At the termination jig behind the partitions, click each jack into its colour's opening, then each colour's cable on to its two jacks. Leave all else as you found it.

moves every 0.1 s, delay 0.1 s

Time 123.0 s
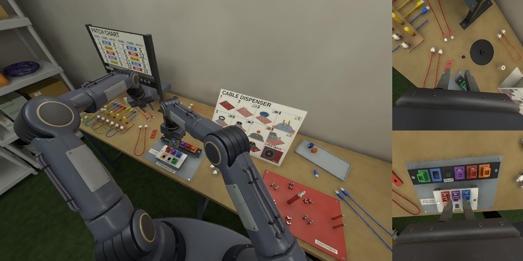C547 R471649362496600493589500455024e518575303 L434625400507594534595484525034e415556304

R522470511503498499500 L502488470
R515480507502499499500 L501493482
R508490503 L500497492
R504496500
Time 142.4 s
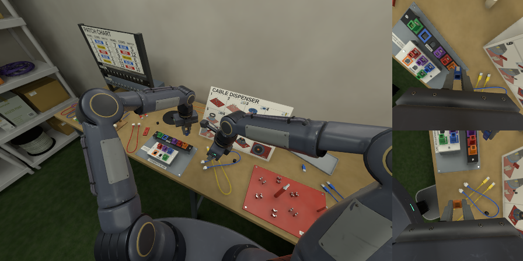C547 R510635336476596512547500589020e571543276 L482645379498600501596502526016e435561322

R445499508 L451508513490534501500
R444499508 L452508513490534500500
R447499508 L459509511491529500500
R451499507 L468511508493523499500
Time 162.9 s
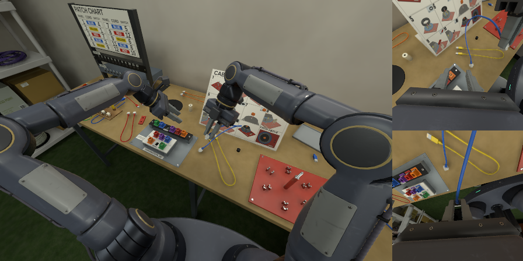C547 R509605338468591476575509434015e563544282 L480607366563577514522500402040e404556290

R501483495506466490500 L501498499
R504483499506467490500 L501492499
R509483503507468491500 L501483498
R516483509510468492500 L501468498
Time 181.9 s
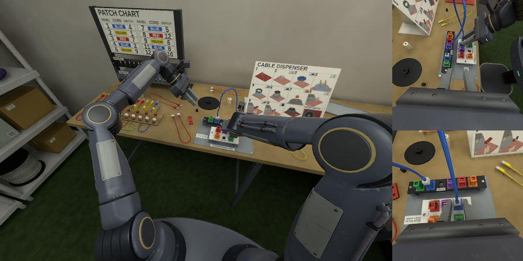C547 R543634375514577563598500478026e557542279 L498605391565575485478500403028e426578330

R499496496 L496499493500497500500
R498492491 L492500486500494501500
R497484483 L484500474501488501500
R496476477501500500500 L476501464501483502500
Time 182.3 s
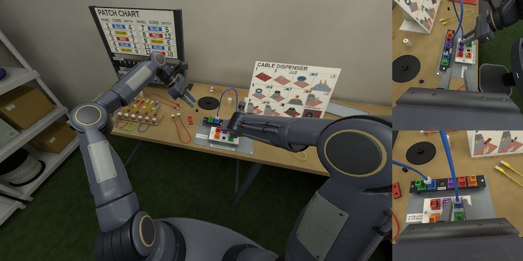C547 R542631372514577563598500478025e558541277 L495605387565575490484500401038e421576327

R498466476502499498500 L471502458500480502500
R504458478502498496503 L472503457500479501500
R515454485500497494500 L478503464500483500500
R524453492498496493500 L484503473499488500500e493480457
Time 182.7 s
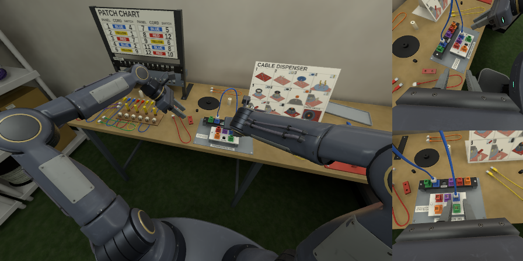C547 R543616364516575565598496480026e563537265 L484606370564576510514501401040e406561301

R529452497497495491500 L491502486499494500500
R530452498496494490500
R530451497496494490500 L500499498
R531450497496494491500 L501499498
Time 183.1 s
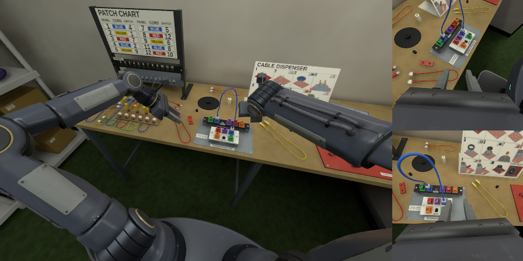C547 R555596362521575562598483488028e571536255 L480607365563576514522500402040e404555289

R531450497496493491500
R531450497496493490500
R530451497496494490500
R530452497496494490500
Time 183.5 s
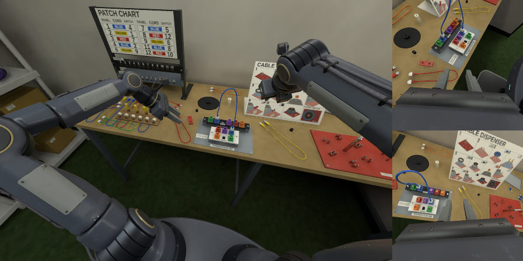C547 R568574362525576560595469499028e574536251 L480607365563576514522500402040e404555289

R529453498496494491500
R527456498496495492500
R521467498497496494500
R513479498498497496500
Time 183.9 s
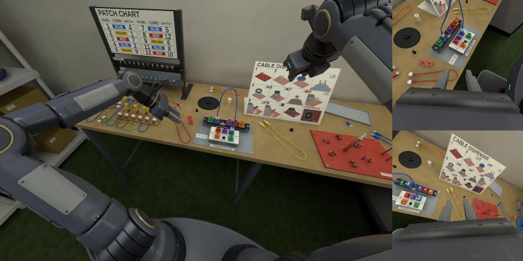C547 R580555361529576558590458509028e574536253 L480607365563576514522500402040e404555289

R507490498
hold
hold
hold
R500499499
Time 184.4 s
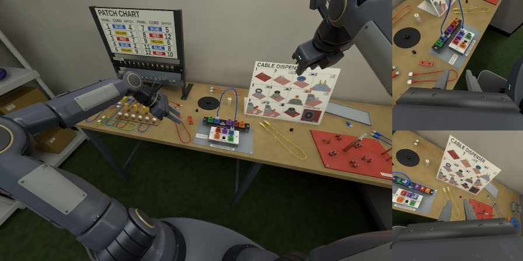C547 R582551361530576557589456512028e574536255 L480607365563576514522500402040e404555289

B500503500
B501508500
R499500499500500499500 B503514500
B504520500
B504526500
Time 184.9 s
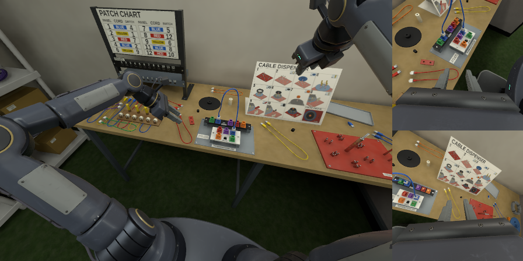C547 R582551361530576557589456512028e573536255 L480607365563576514522500402040e403555290

B505532500
B506537500
B507542500
B507546500
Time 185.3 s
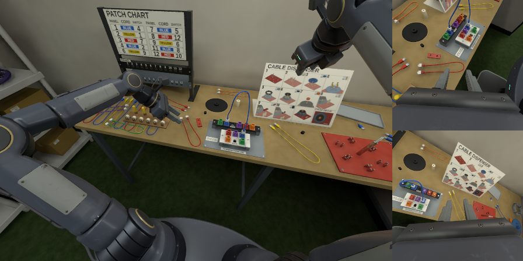C547 R582551361531576557589456512028e573536255 L480607365563576514522500402040e404555290

B508550500
B509555499
B510559499
B510563500
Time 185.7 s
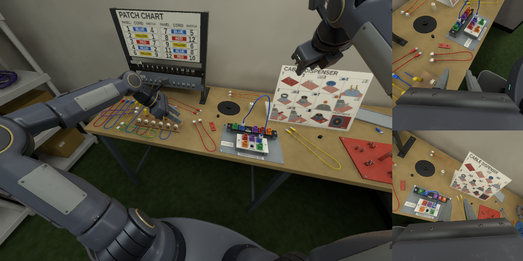C547 R582552361531576557589456512028e573536255 L480607365563576514522500402040e403555290

B511565500
B511568500
B512571500
B512572500
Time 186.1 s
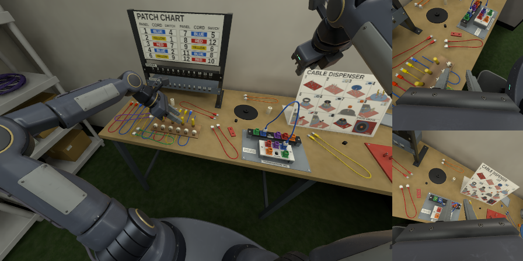C547 R582552361531576557589456512028e573536255 L480607365563576514522500402040e403555289

B512573500
B511573500
B512573500
B512574499
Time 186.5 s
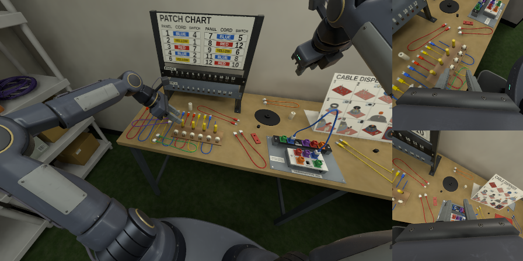C547 R582552361531576557589455512028e574536255 L480607365563576514522500402040e404555289

B512573499
B512572500
B512571500
B511569500
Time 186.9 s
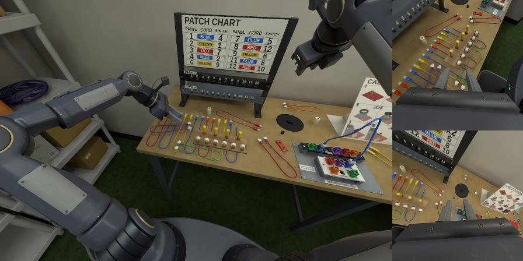C547 R582551361531576557589455512028e574536255 L480607365563576514522500402040e404555289

B510565500
B510562500
B510558500
B509555500
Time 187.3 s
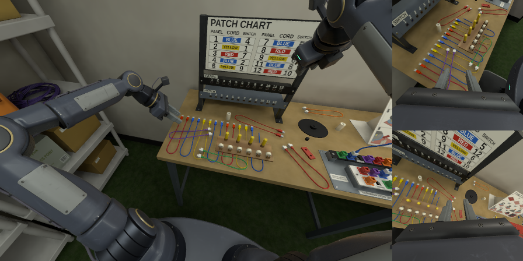C547 R582551361531576557589455512028e574536255 L480607365563576514522500402040e404555289

B508551500
B507546499
R502499498 B507542499
B506537500
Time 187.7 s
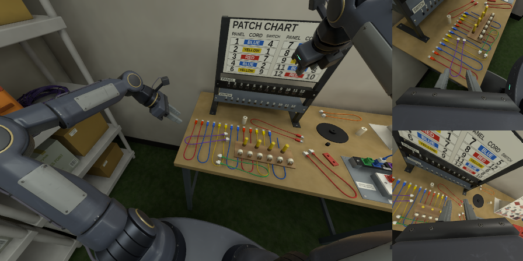C547 R582551361531576557589455511028e574536255 L480607365563576514522500402040e404555289

B505531500
B504526500
B504520500
B503515500
